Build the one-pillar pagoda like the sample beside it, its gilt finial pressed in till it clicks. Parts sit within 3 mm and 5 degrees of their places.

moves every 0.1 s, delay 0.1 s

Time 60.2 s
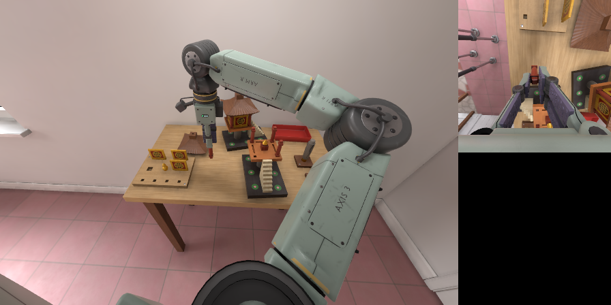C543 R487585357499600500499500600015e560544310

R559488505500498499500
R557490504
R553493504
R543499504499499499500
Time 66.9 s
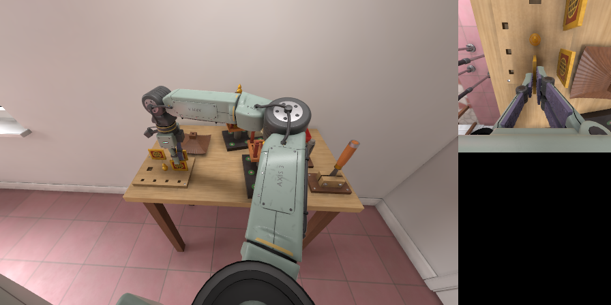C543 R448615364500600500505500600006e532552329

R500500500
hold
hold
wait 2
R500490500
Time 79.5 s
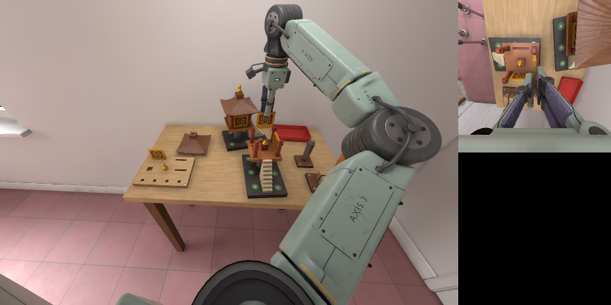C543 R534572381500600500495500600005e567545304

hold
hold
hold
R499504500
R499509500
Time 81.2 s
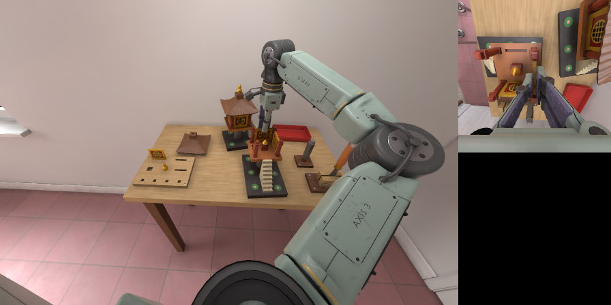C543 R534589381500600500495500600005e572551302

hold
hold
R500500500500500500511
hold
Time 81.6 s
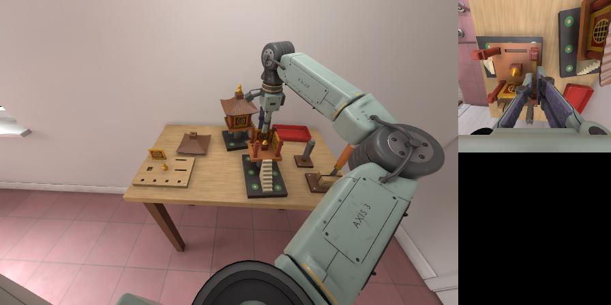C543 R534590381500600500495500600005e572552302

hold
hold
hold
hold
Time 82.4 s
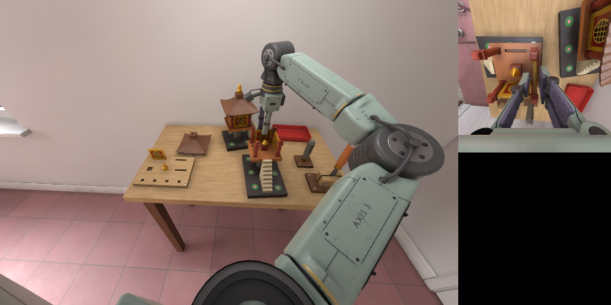C543 R534590381500600500495500600017e572552302

R496482500500500500503
R485479500
R472483499500501500500
R457492499
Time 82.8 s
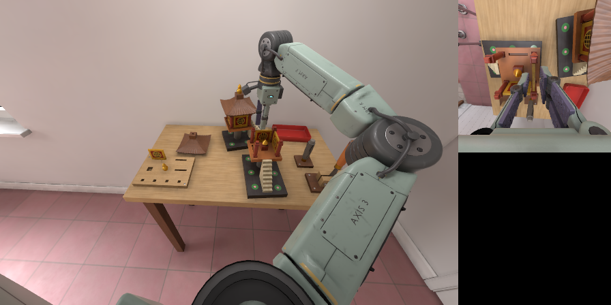C543 R528582381500600500496500600020e568548304

R446502498500502500500
R441510499
R439514500500501500500
R438516500500501500500
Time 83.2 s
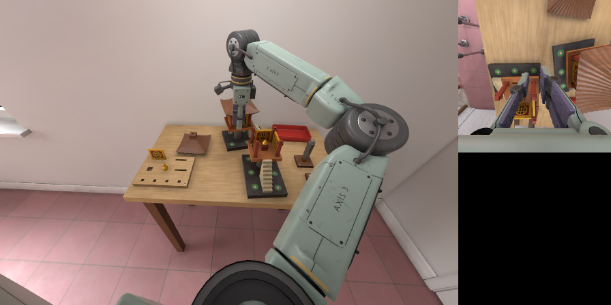C543 R503585381500600500498500600020e558547313

R439516500500502500500
R440517500
R439517500500501501500
R440517500500502501500
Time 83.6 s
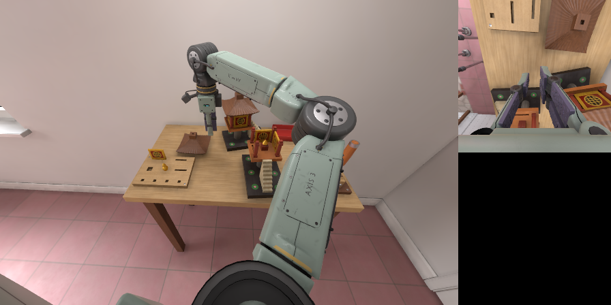C543 R476593381500600500500500600020e543548323

R439517500
R441516500500501500500
R440516500501502500500
R439517500
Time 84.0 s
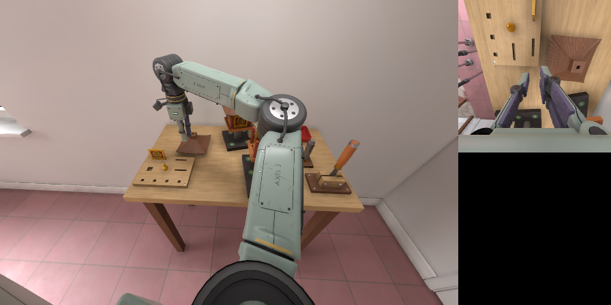C543 R449600381501600499503501600020e523551331

R441518500501501501500
R448517500500501501500
R456515500
R468512501501501500500
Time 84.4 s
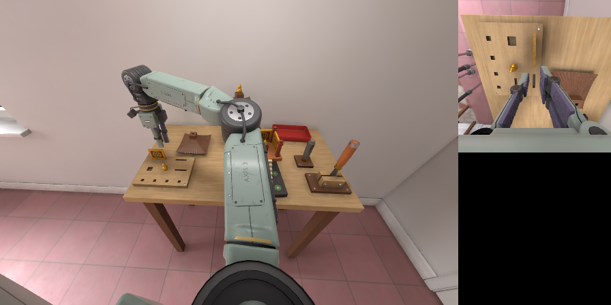C543 R428607380500600499504501600020e507555334

R480508501
R490504501
hold
R500500500500500501500
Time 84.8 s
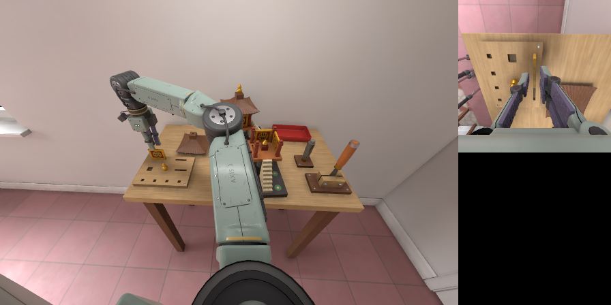C543 R420610381501600500505500600020e497557334

hold
R501501500
R501506500
R500511500
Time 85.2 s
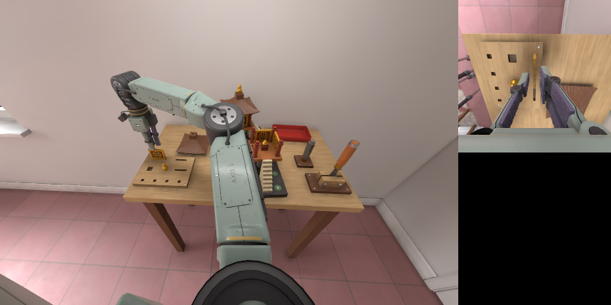C543 R421610381500600500505500600020e498557334

R500513500
R500511500
R500507500
hold
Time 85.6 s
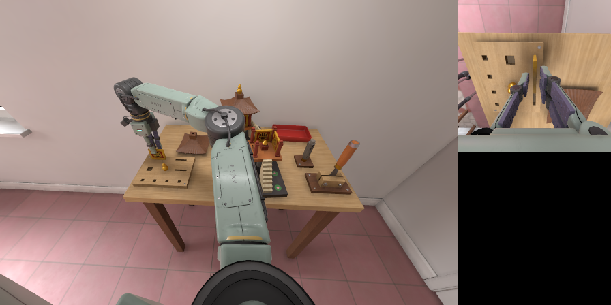C543 R420615380500600500505500600020e498560335

hold
R500500500500500500487
hold
hold
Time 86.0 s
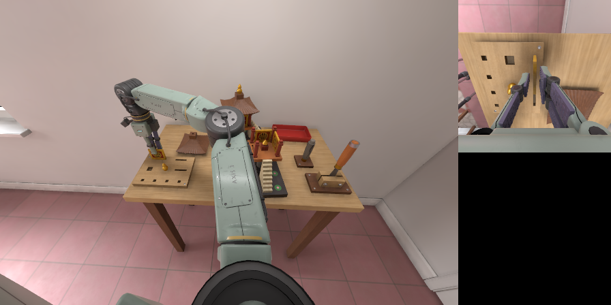C543 R420615381500600500505500600013e498560335

hold
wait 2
R500499500500500500497
hold
R500500500
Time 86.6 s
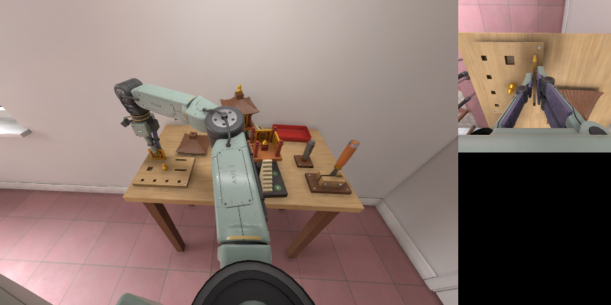C543 R420615381500600500505500600006e498560335

hold
hold
hold
hold
R501490500
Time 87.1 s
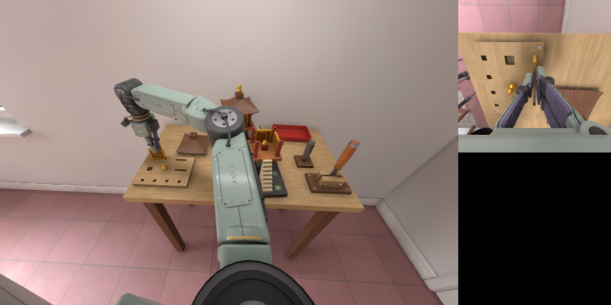C543 R420615381500600500505500600005e498560335

R503479500500501500500
R513472499500506500500
R526471497500511500500
R541471496500516500500
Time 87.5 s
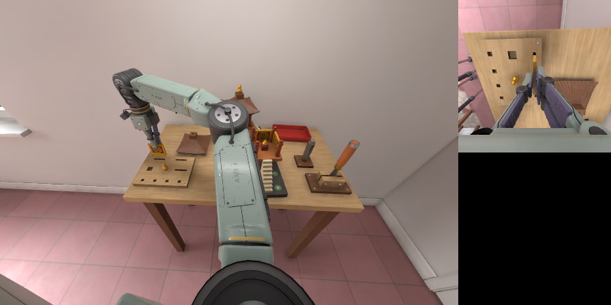C543 R426605380500600500513500599005e504554333

R551473495500521500500
R557475494499523500500
R558477494499524500500
R558478495499524500500
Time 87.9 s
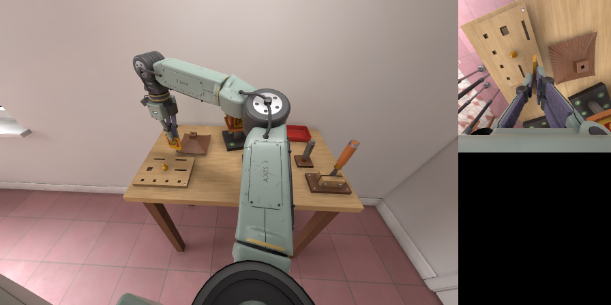C543 R450593378499600501545500589005e525546328

R559477494499524499500
R559477494499524499500
R560477494499525500500
R558478494499524500500e538498478
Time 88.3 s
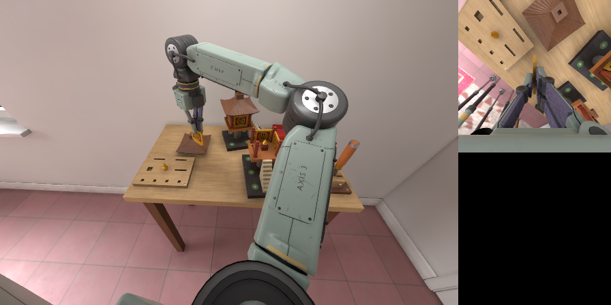C543 R476583375499600500574500567005e545539318

R558478494500524499500e535501479
R560478495500524499500e532494474
R560477494499524500500
R557480494499523500500
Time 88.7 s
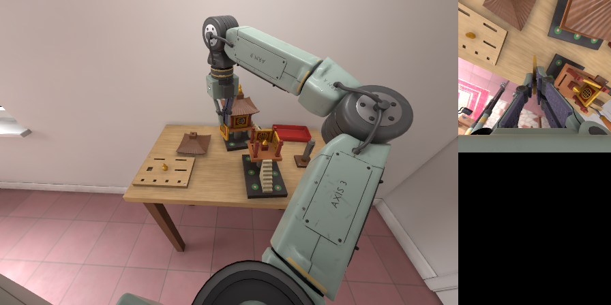C543 R499575373500600501592500540005e556539310

R553484495500522499500
R544491496499518499500
R535499496499514500500
R521509498500508500500
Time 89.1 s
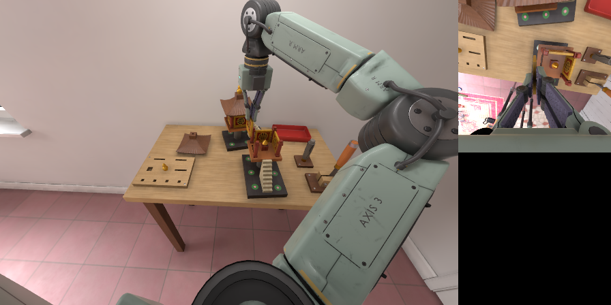C543 R520569371500600500599500511005e566535299

R510514500500504499500
R503510500
hold
hold
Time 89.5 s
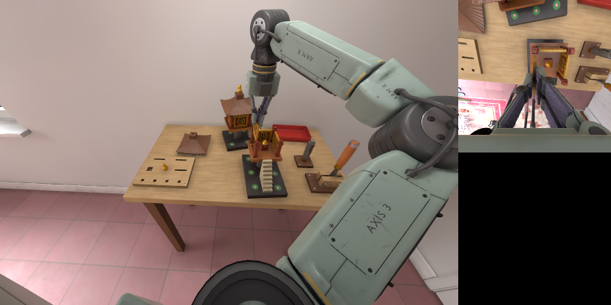C543 R524573370500600500600500505005e569537296

hold
R500505500
R500510500
R500515500
R500519500
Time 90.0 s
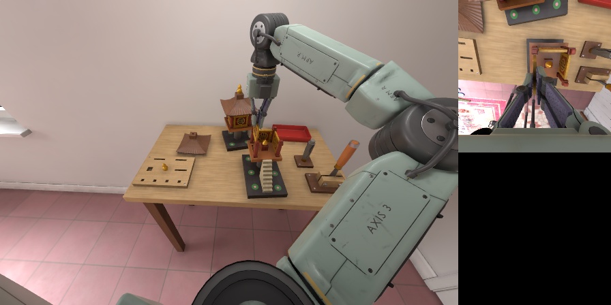C543 R524576370500600500600500505005e570538296

R500521500
R500521500
R500518500
R500513500
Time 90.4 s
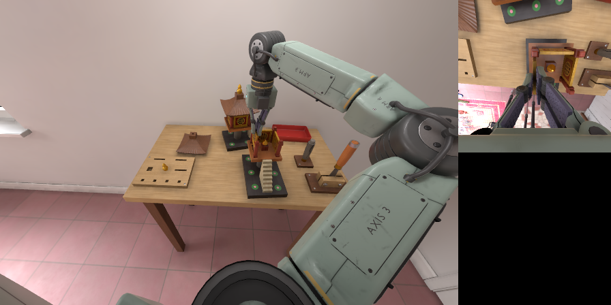C543 R524585370500600500600500505005e572542296

R500508500
R500505500
R500504500
R500504500
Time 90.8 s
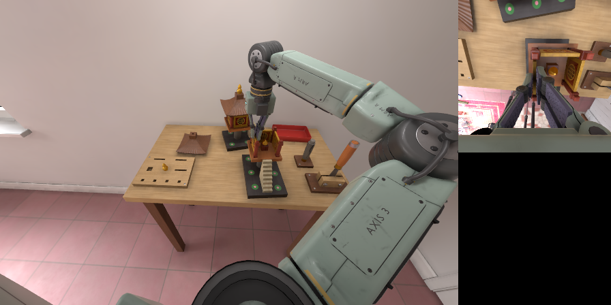C543 R524589370500600500600500505005e573543296

R500504500
R500503500
R500502500
hold
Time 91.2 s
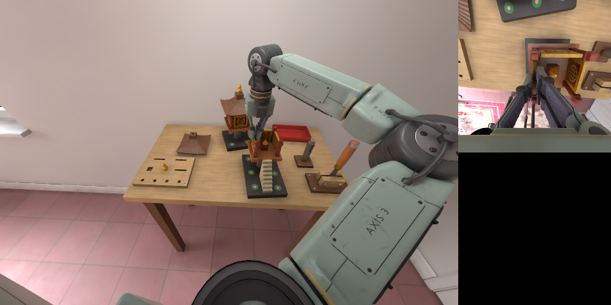C543 R524590370500600500600500505005e573544296

hold
hold
R500500500500500500511
hold
hold
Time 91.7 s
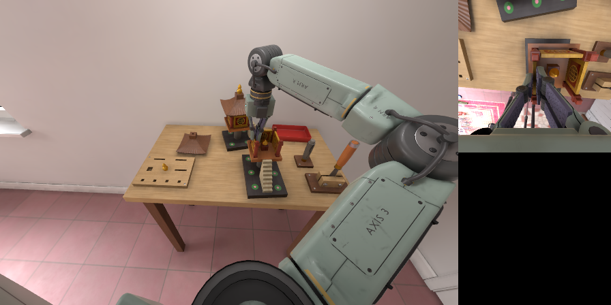C543 R524590370500600500600500505009e573544296

hold
hold
hold
hold
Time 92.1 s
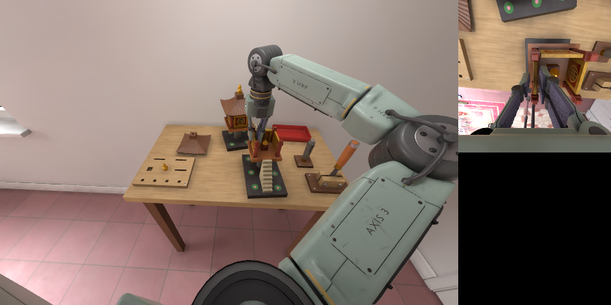C543 R524590370500600500600500505017e573544296

hold
hold
hold
hold
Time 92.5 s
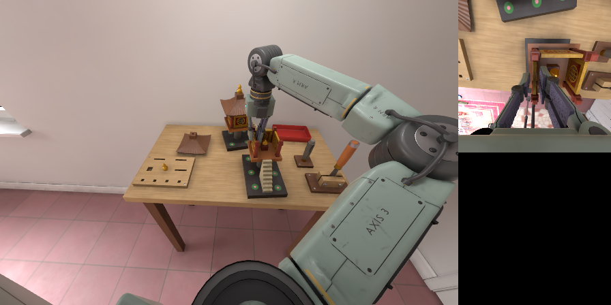C543 R524590370500600500600500505017e573544296

hold
hold
hold
hold
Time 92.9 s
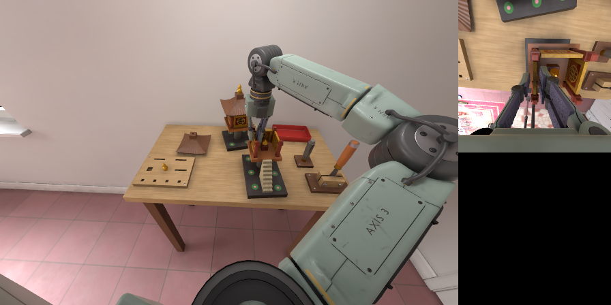C543 R524590370500600500600500505017e573544296

hold
R499491500
R496482501500500500533
R486480503500501500500
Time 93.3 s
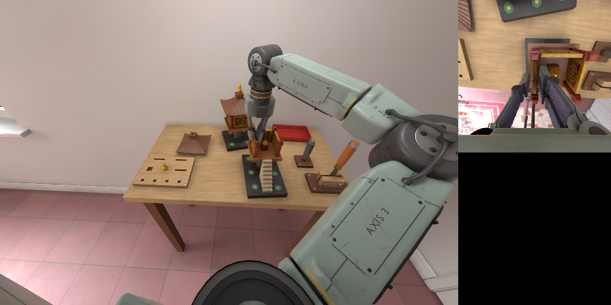C543 R524588370500600500600500505017e572542296

R475485506500502500500
R463494511500503500500
R453504517500504500500
R450513522500504500500
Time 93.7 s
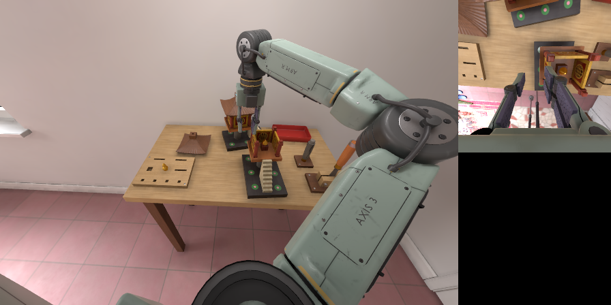C543 R511583374500600500600500502045e562539305

R449518525501504500500
R449521526501504501500
R452522527500503501500
R453524530501503500500
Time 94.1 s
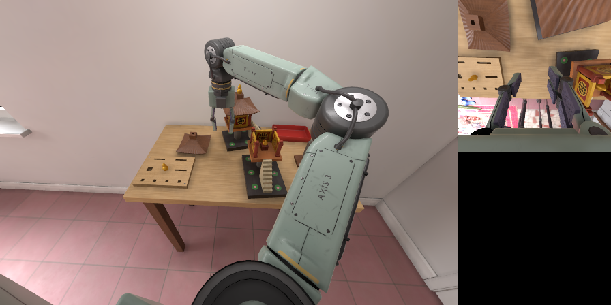C543 R489591385500600499600500496050e546543319

R454524533501502500500
R456524533501502500500
R458524533
R463523530501501500500
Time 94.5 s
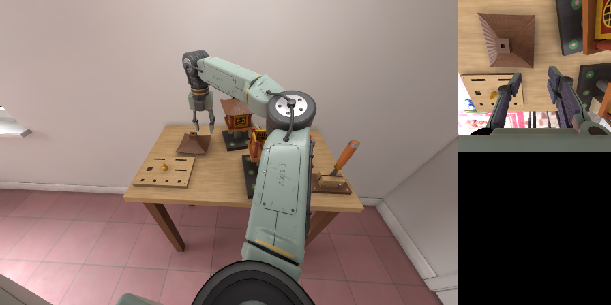C543 R472600397500600499600500493050e529549328

R471519524501501500500
R479515518
R486511512
R494507507501501500500
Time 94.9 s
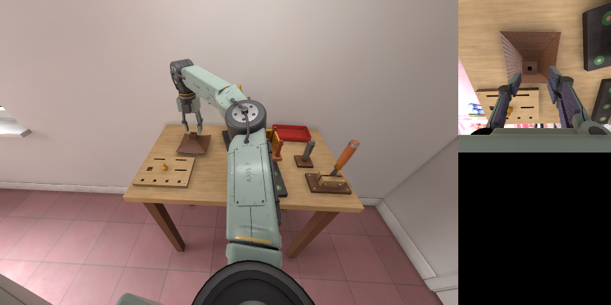C543 R457609408500600499600500491050e507557334

hold
hold
hold
R500507500
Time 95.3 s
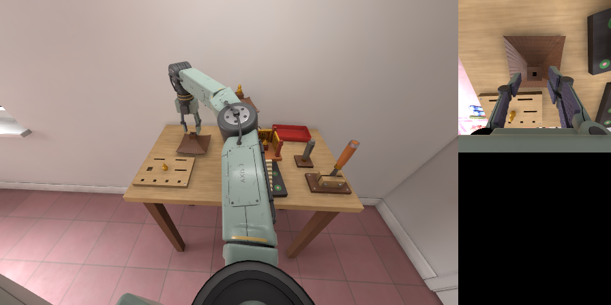C543 R456610409500600500600500490050e507558334

R499515500
R500518501
R500516500
R500509500
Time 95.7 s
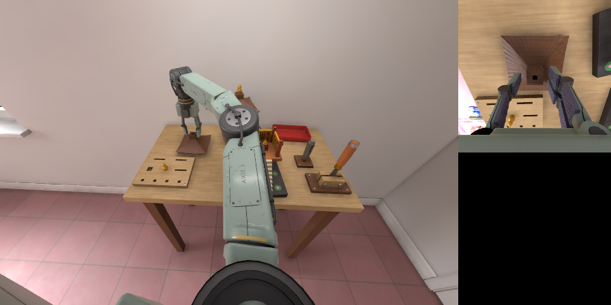C543 R456616409500600500600500490050e508561335

R500503500
hold
R500500500500500501473
hold
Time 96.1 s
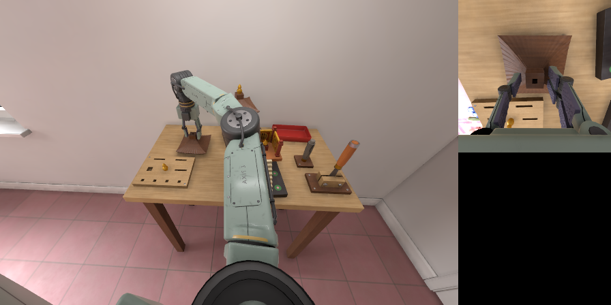C543 R456617409500600500600500491050e508561335

hold
hold
hold
hold
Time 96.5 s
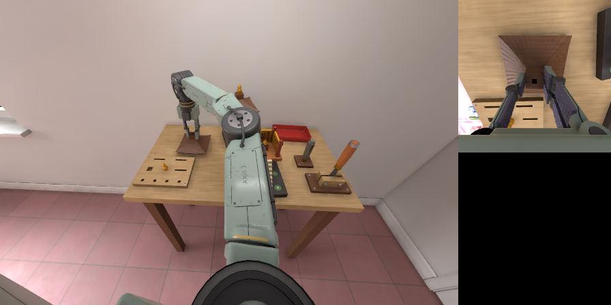C543 R456617409499600500600501491032e509561335

hold
hold
R501491499
R502481497
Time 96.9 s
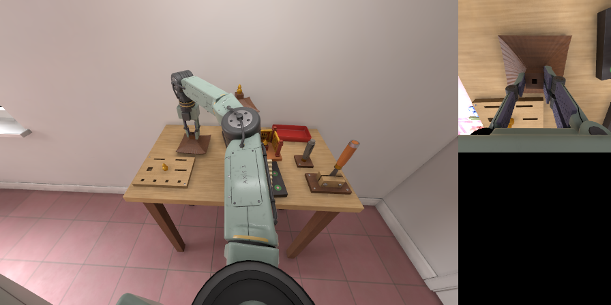C543 R456617409499600500600501491032e509561335

R507471490501499500500
R513464483501498500500
R521461474500497500500
R526460468499497500500
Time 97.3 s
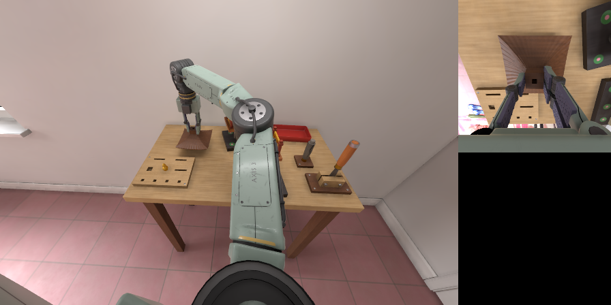C543 R460604403500600501600501493032e515554333

R530461464499497500500
R532462463499496500500
R534464464499497500500
R537466466499497500500
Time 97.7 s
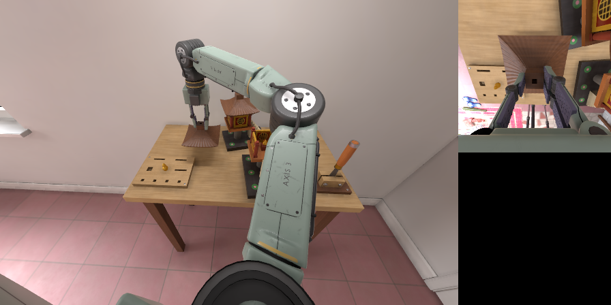C543 R473588388499600501600501498032e534543325

R540468469e538494477
R544468474499498500500e536501479
R547469480499498500500
R548468485499498500500
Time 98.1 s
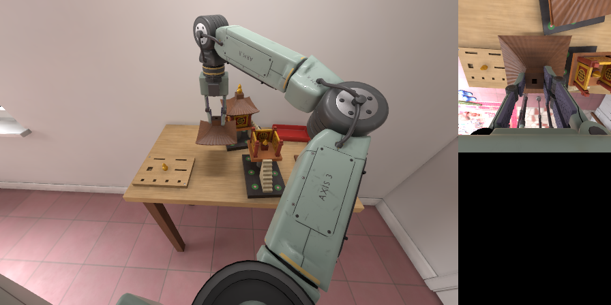C543 R492574376499600501600501501032e550539314

R550470490500498500500
R554474494500498500500
R556480496499498500500
R553486497
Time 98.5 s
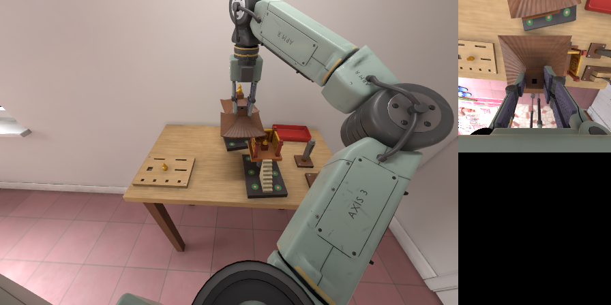C543 R514563372499600500600501504032e561535303

R547494497500499499500
R539501498e514500484
R525508499e510501489
R512511499
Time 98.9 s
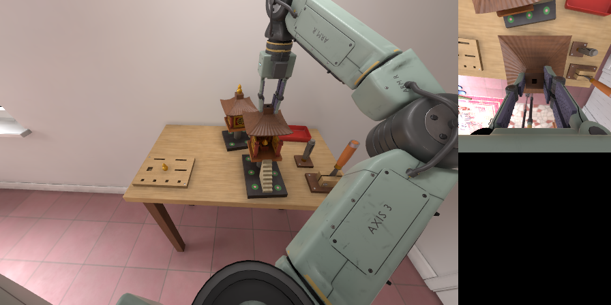C543 R533562371500600500600500505032e568536296

R504507500
R501501500
hold
hold
R500505500
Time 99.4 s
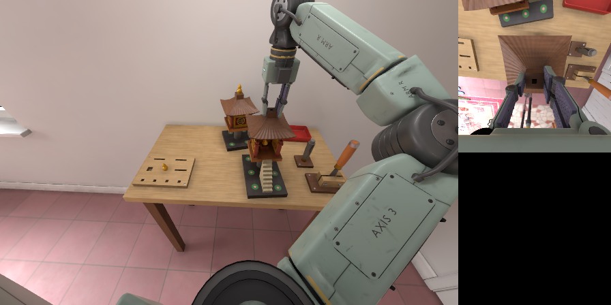C543 R535564371500600500600500505032e570537294

R500510500
R500509500
R500505500
R500503500
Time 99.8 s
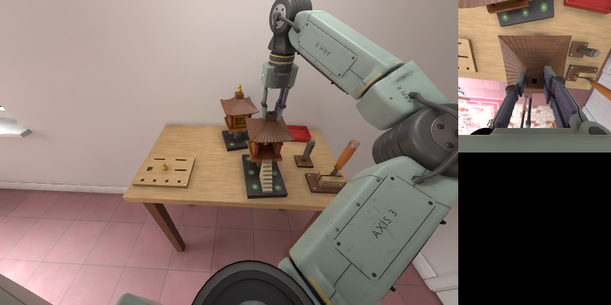C543 R535568371500600500600500505032e571538294

R500503500
R500503499
R500502499
R500503500
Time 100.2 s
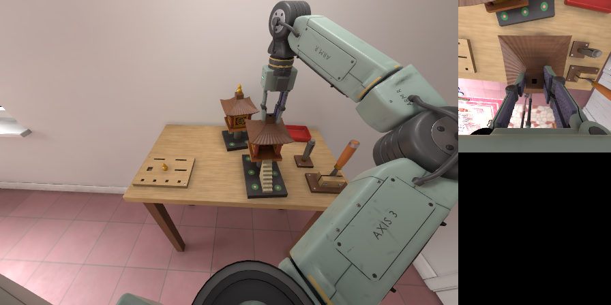C543 R535570370500600500600500505032e572539294

R500504500
R500503500
hold
hold
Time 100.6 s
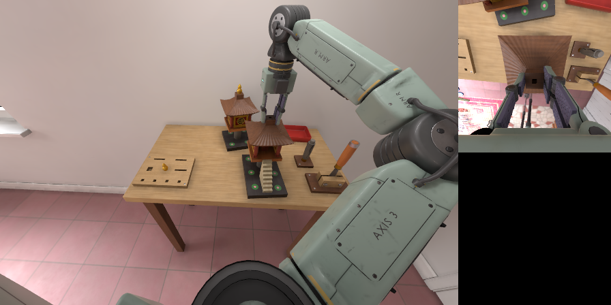C543 R535572371500600500600500505032e572540294

R500500500500500500511
hold
hold
hold
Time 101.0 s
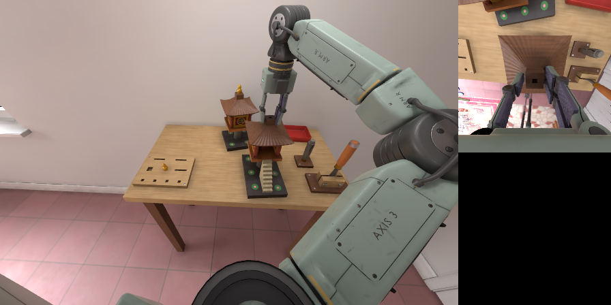C543 R535572371500600500600500505043e573540294

hold
hold
R500490500
R498481500500500500485
R489480499
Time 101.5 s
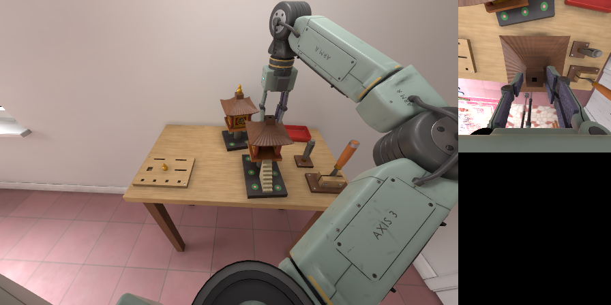C543 R534567371500600500600500505043e571538294

R478485499
R465496498500501500500
R454508497
R447519497500502500500
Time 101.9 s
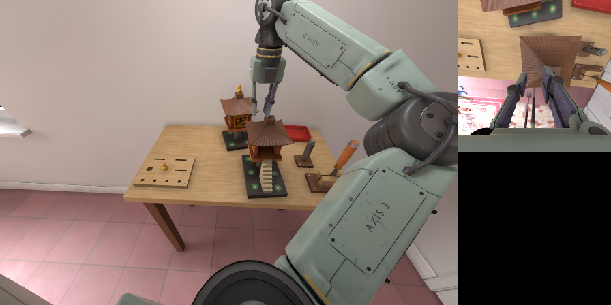C543 R520565370500600500600500504028e566536298

R444526497
R444529497500502500500
R443531497
R444530497500501501500e480513526
